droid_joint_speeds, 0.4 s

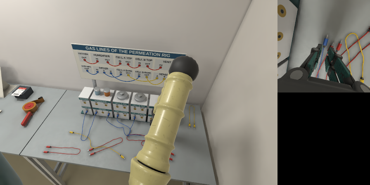R joints 129 36 -13 109 -48 -16 123, 570 -560 913, -1 -3 -100, -92 40 -1, 21. Torso joints 819. Camera -8 -194 1945, 69 -25 -68, -32 -95 3

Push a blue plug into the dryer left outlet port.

[-0.09, 0.00, 0.03, -0.04, 0.01, 0.04, -0.01, 0.81, 0.000]
